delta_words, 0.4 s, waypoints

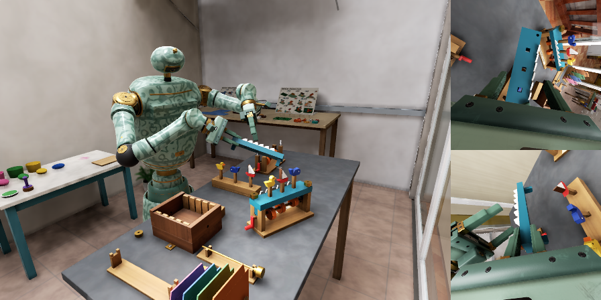R 39 296 1041, 87 49 4, -42 79 -45, 20. L 114 277 1058, 12 80 -58, -19 -56 -81, 78. Base. Camera 503, -1 31 95, 100 4 0

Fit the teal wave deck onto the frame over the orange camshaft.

R right 0 tipaway 0 close 20 L right 11 down 52 near 30 tipnear 1 ccw 1 B500500500
